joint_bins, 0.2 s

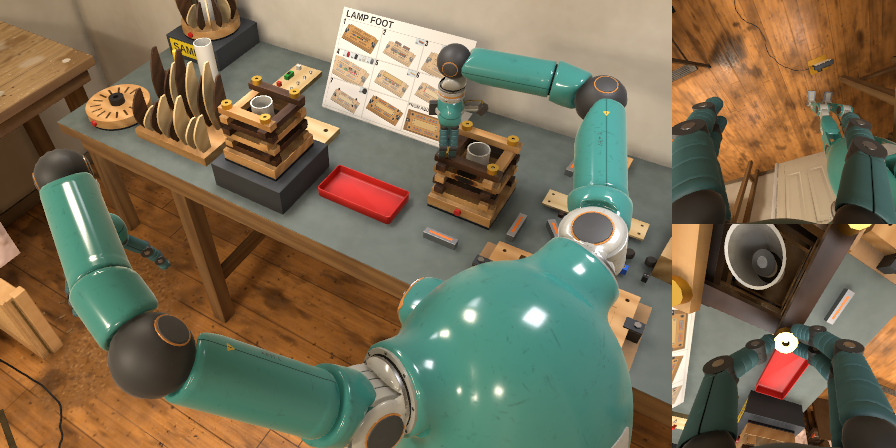R joints 99 75 -78 88 103 -91 -109, 511 -327 184, -1 0 -100, -80 60 0, 15, tips 0 -17 145, 12 15 146, -12 16 147. L joints -6 137 20 77 135 -96 94, 400 457 358, 0 -1 -100, 0 -100 1, 126, tips 0 75 145, 12 -74 147, -12 -74 147. Torso joints 471. Base. Camera -316 449 1112, 60 -34 -73, -53 -84 -5

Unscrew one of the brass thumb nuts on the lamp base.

123 127 137 128 125 124 39 2 128 128 128 128 128 128 128 128 128 129 128 128 128 128 128 128 255 128 128 128 128 128 128 128 128 128 128 128 128 128
